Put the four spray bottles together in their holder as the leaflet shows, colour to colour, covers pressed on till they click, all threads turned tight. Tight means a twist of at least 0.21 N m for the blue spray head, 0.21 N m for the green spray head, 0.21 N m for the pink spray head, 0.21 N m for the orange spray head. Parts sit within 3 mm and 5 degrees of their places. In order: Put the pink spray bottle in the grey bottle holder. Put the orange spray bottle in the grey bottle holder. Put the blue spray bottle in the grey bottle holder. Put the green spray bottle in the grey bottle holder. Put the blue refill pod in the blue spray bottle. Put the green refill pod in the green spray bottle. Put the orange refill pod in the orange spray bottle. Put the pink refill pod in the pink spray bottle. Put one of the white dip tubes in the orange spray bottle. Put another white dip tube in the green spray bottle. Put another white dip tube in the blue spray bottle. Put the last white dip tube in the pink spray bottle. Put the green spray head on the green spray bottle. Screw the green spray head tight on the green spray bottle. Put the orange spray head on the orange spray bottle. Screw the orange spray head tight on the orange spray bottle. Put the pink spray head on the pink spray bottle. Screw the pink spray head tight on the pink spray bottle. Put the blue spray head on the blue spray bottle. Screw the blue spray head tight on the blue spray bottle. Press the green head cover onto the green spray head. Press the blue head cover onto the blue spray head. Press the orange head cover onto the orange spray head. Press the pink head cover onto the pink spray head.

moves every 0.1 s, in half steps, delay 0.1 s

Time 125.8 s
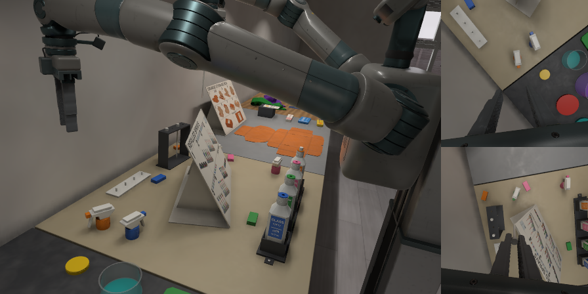C521 R494525550499600501582501442014e576473574 L410563429500600500563500422049e488501394

R668520419499436498500e596492566
R653526395499434498500e566496543
R636532375499434498500e537496521
R615536357498434496500e506494499
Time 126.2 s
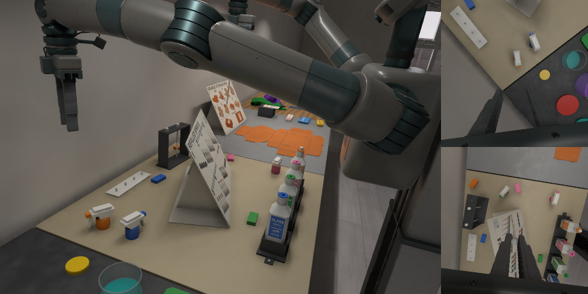C521 R518529536499600501596502473014e589471582 L410563429500600500563500422049e488501394

R599540345498436496500e481490480
R589540336498436496500e460488463
R585540333499436498500e448484449
R582540330497436499500e436484436
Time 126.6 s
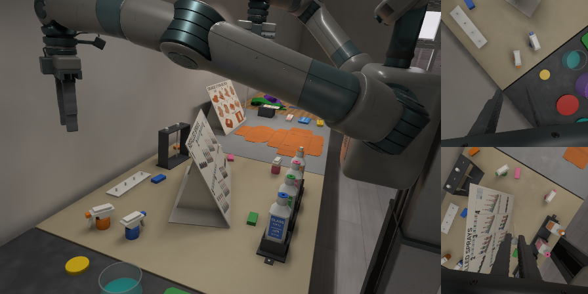C521 R532535513499600501600501506014e586468578 L410563429500600500563500422049e488502394

R582542330497438499500e428482424
R580542331497438499500e421482412
R580544331497438497500e417484398
R580548335497438497500
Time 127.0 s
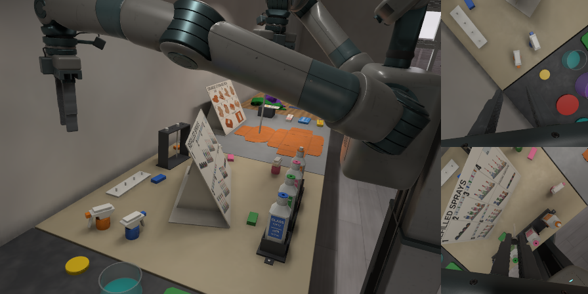C521 R543541488499600501592501538014e576464565 L410563429500600500563500422049e488501394

R573554349497444497500
R557564384497458499500
R538566425497472499500
R522552460
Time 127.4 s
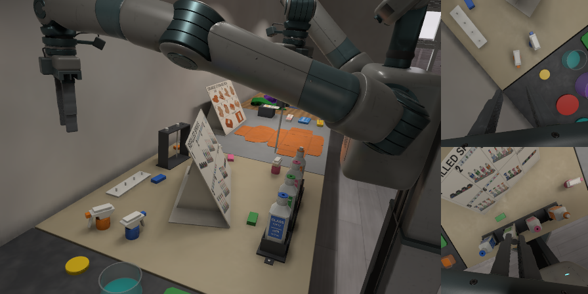C521 R552550468500600501580500560014e565464549 L410563429500600500563500422049e488502394

hold
hold
hold
hold
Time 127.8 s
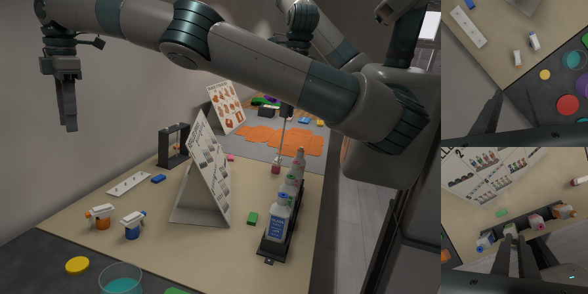C521 R553554466500600500578500562014e562465547 L410563429500600500563500422049e488502394

hold
hold
hold
R502500504
hold
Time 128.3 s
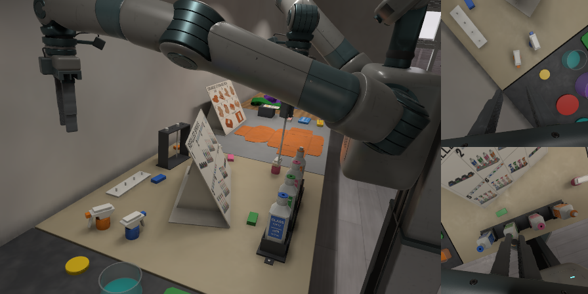C521 R553554466500600500578500562014e562465547 L410563429500600500563500422049e488502394

R501500502
hold
hold
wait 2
B496503500
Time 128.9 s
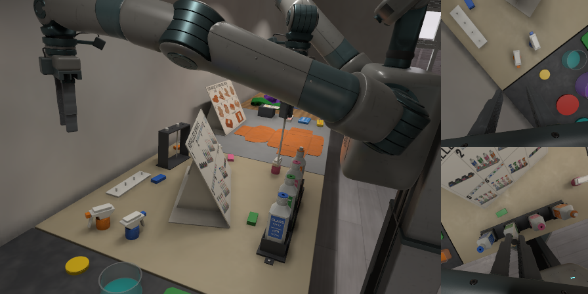C521 R553554466500600500578500562014e562466548 L410563429500600500563500422049e488502394

B485510500
B473519500
B467523500
B471520500
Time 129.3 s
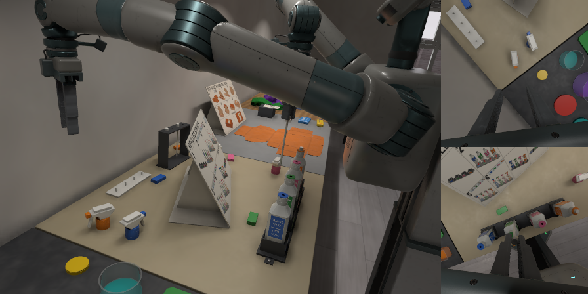C521 R557554460500600499578500562014e568465538 L414564423500600500562499422049e495501384

B483512501
hold
R488504523
hold
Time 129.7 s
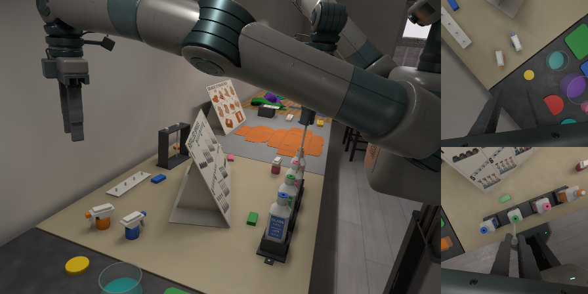C521 R563554451500600500578500563014e571466535 L420563414500600501563501422049e497502382

hold
hold
hold
hold
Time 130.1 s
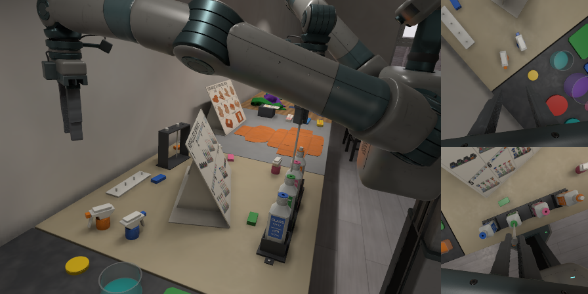C521 R562554453500600500578500563014e571465534 L419563416500600500563500422049e498501380

hold
hold
hold
hold
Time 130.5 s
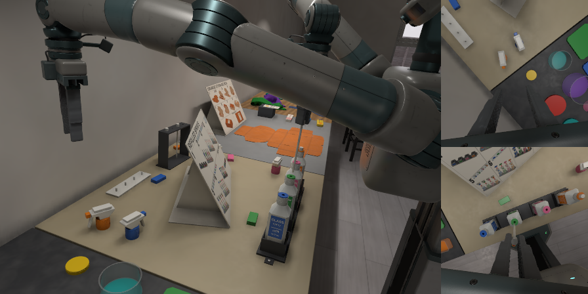C521 R562554453500600500578500562014e571466534 L419564416500600500563500422049e497502381

hold
hold
R503504501
R500510504502500499500
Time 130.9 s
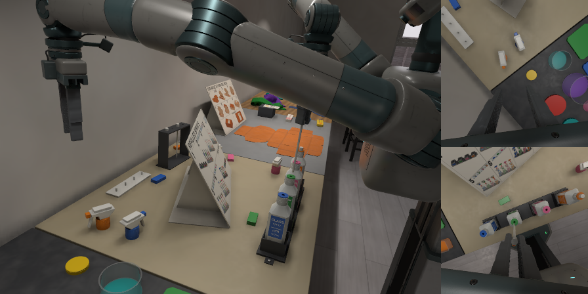C521 R562554452500600500578500563014e571465534 L419563415500600500563500422049e497502380

R500516504
R501518502
R504522498
R504524500
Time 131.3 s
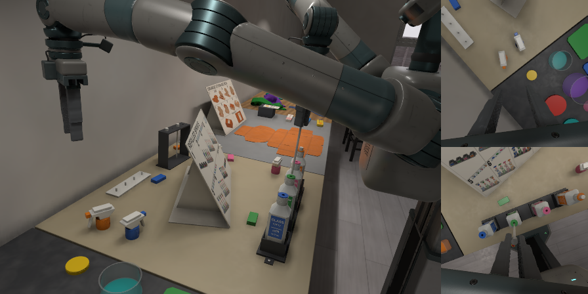C521 R562557453501600501578499563014e569467533 L419563416500600500563500422049e497502381

hold
R503510503
hold
hold
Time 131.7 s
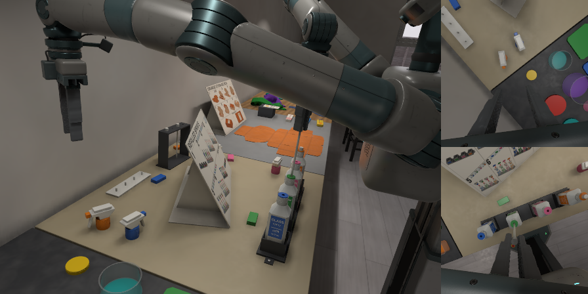C521 R562559453501600501578499562014e568468533 L419563415500600500563500422049e497502381

hold
R503530501
R503564501e472526490
R503602501e455542482
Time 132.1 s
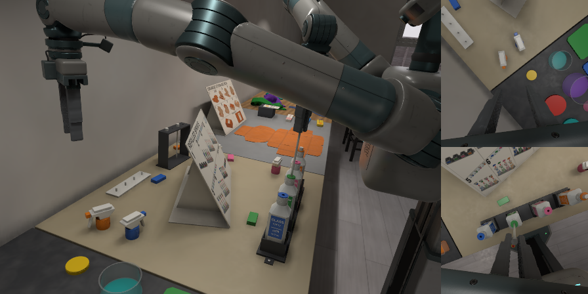C521 R562563452500600501578499563014e567469532 L419563415500600500563500422049e497502381

R503624501e446554475
R503636501e440566471
R504636500
R505618502
